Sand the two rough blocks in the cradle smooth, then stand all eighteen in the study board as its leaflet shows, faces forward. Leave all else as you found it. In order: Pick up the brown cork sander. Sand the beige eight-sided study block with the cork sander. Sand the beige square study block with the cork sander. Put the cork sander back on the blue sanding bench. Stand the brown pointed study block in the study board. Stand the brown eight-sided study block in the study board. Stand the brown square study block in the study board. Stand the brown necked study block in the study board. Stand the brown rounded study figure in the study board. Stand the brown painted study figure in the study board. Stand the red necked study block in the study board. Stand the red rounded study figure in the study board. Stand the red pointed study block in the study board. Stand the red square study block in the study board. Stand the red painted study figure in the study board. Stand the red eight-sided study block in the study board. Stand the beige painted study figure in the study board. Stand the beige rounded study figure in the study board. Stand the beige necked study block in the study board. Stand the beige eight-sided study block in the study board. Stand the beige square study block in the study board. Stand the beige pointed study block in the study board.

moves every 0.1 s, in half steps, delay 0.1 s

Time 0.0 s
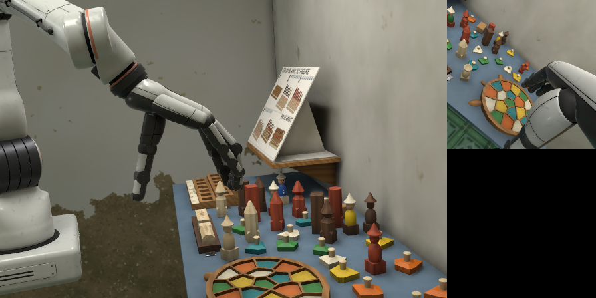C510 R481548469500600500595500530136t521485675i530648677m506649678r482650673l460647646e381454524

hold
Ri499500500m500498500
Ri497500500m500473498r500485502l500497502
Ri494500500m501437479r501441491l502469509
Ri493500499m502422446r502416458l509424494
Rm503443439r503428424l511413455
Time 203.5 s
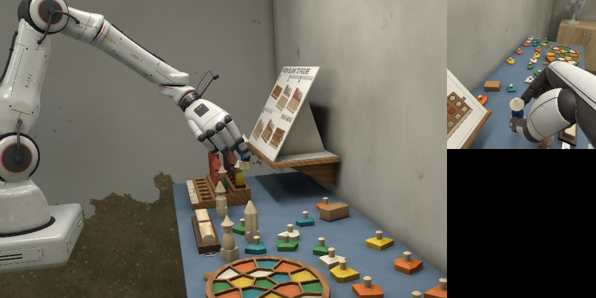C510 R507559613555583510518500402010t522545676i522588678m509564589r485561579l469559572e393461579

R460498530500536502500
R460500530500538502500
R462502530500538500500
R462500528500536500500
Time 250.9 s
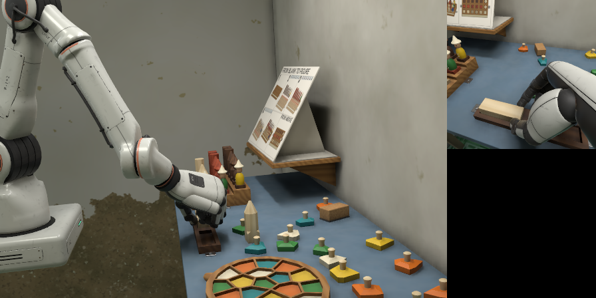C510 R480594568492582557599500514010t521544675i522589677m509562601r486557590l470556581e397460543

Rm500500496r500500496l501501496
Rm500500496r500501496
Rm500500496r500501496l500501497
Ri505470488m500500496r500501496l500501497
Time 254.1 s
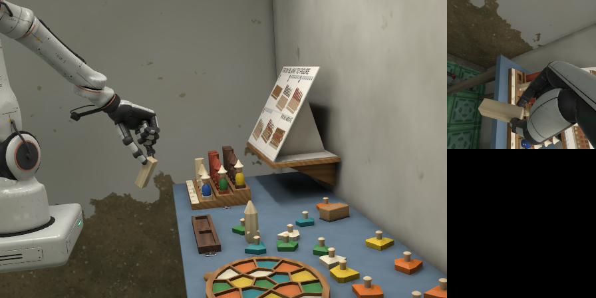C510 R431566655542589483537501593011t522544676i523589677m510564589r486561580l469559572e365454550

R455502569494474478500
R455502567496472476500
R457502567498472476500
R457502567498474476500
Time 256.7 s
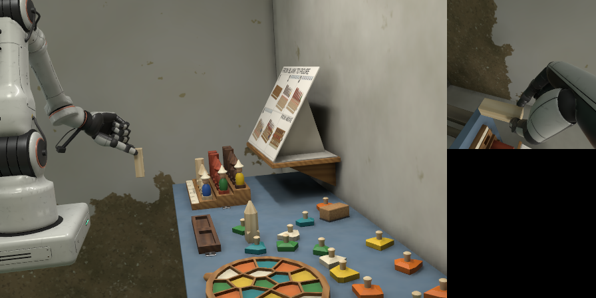C510 R422567695582557510487500599011t522544676i523589677m510564589r486561580l469559572e377457578

B556492500
B557492500
B555492500
Rt504528491 B549493500
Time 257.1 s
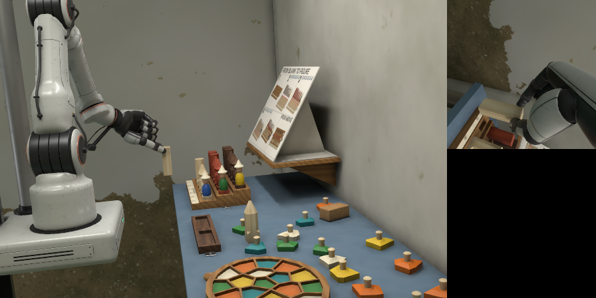C510 R447567695581557510487500599011t522544676i523589677m510564589r486561580l469559572e402457578

B539494500
B526496500
B511498500
hold
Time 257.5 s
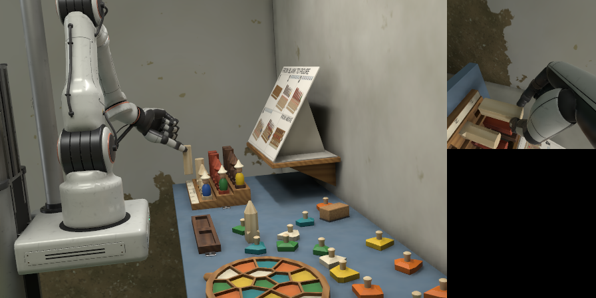C510 R457567695581557510487500599011t522544676i523589677m510564589r486561580l469559572e414457578

Rt504527491i503474491
hold
hold
hold
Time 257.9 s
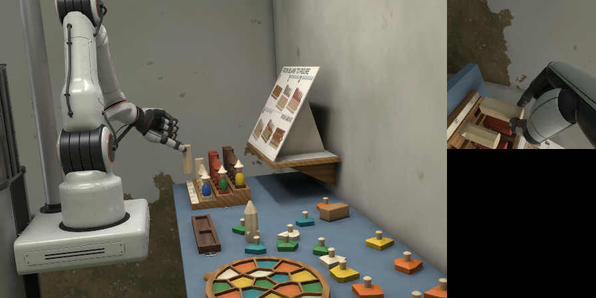C510 R456567695581557510487500599011t523545676i522589677m510564589r486561580l469559572e414457578

Rt503525491i504475491
Rt502525492
Rt502524492i504476492
Rt502525492i504475491
R502498498
R520498500
R540500504
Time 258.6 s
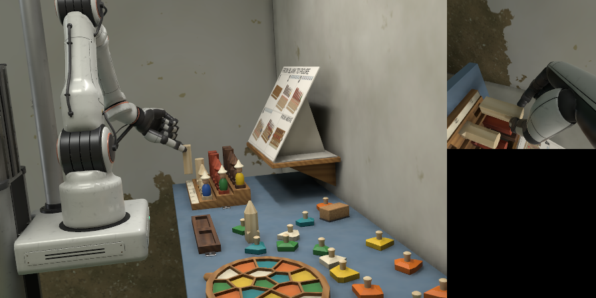C510 R458567695582557510487500599011t523545676i522589677m510564589r486561580l469559572e414457578

R546506505
R540510504
R522518502
R506522500
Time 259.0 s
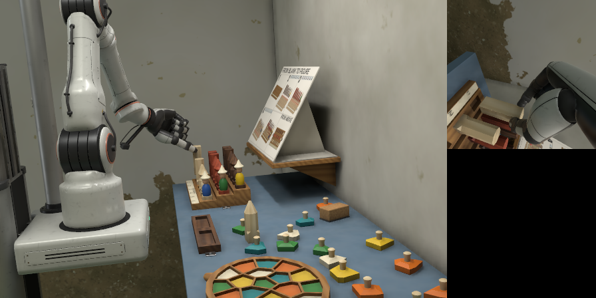C510 R466570696581557510487501599011t523545676i522589677m510564589r486561580l469559572e416458581

R500516498
hold
Rt501524492
hold
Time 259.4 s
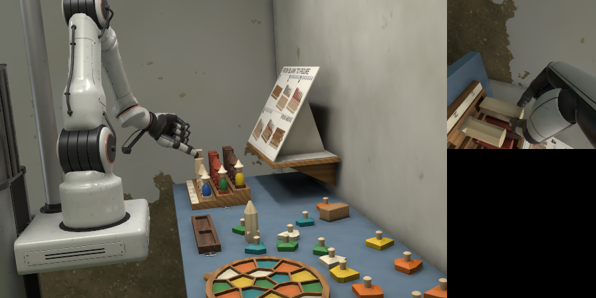C510 R466572696581557510487500599011t523544676i522589677m510564589r486561580l469559572e416458582

hold
R498502498498498498500
R496506498494496498500
R498508498
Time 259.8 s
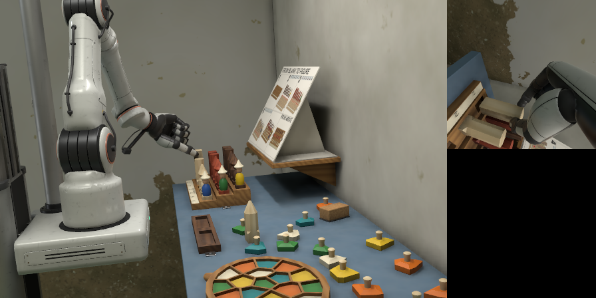C510 R465573696582556510485503599011t522544676i522589677m510564589r486561580l469559572e416458583

R500506500
R500508500498500498500
R500510500
R498512502496500500500
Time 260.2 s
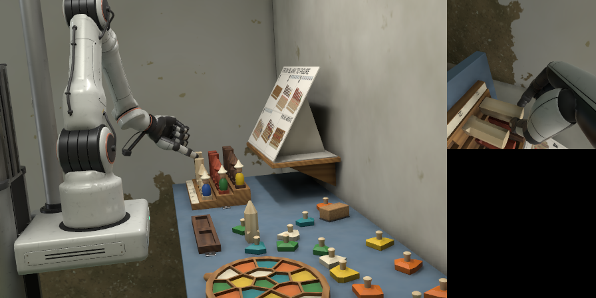C510 R465574697582556510485504599011t522545676i522589677m510564589r486561580l469559572e416459585

R498512502494500500500
R500510502496498498500
R500506500
R500504498498500500500t501525492
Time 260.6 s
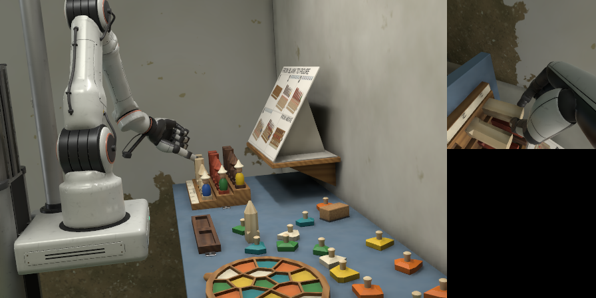C510 R465577697583556508485508599011t522544676i522589677m510564589r486561580l469559572e416460587

hold
hold
R500498498
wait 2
Rt500514496i502486496
Rt500501500i500499500
Rt500499500i500501500
Rt500499500i500501500
Rt500498500i500502500
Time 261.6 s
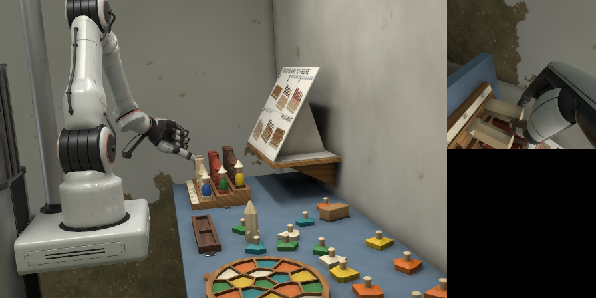C510 R465577697583556508485508599015t522542676i522592678m510564589r486561580l469559572e416460588

Rt500498500i500502500
Rt500497500i500503500
Rt500497500m500499502r500499502l500499502
Rt500497500m499501505r500500505l500500504
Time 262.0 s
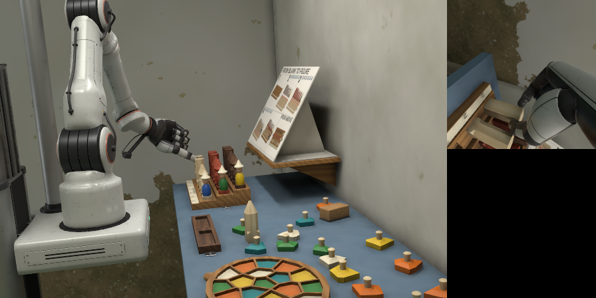C510 R465577697583556508485508599019t522539676i522595678m510564590r486561581l469559573e416460588

Ri500501500m499497511r500499506l500498504
R502488496t500498500i500501500m500498511r500495507l501497508
R504464492r500496506l501498505
R510444478500504504500m500499504r500498506l500500504
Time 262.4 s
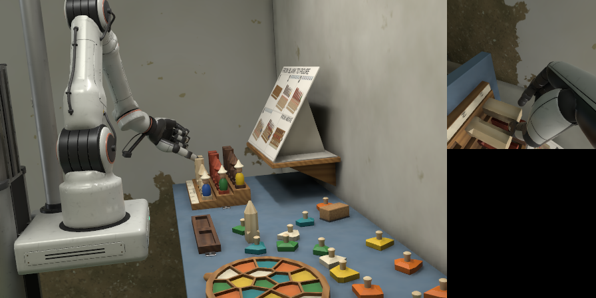C510 R465574697583556508485508599021t522537676i522596678m509561601r486557588l469556581e416459585

R523434454500510510500m499500503r500501505l501500502
R541440434500514516500m499500503r500500503l501500502
R555454423500516520500r500500502l501500502
R561470419500518522500m500501502l500499502
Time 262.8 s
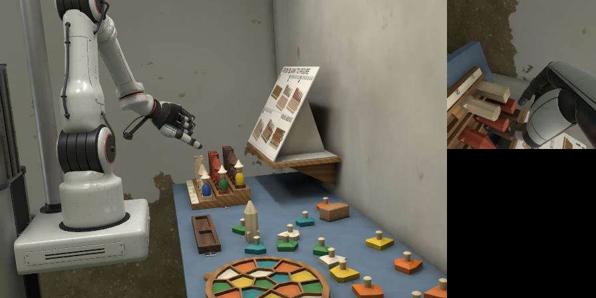C510 R475562681575566500494507600021t522537676i522597678m509561605r486557593l470556583e416454567

R567480417500518522500
R569488417500518520500
R567494419502518520500
R561496423502518520500l501500500
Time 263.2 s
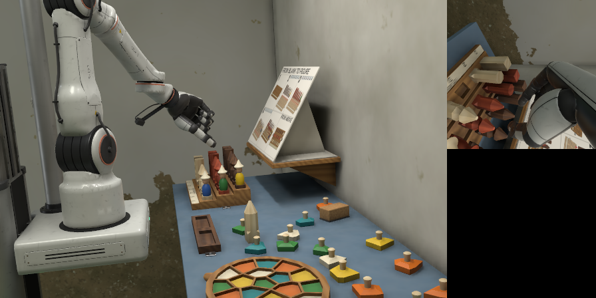C510 R489560663563577493505505600021t522537676i522597678m509562605r486557594l469555584e414454554

R551496429502516516500
R543496436500514514500
R537496438500514512500
R533496438502512512500
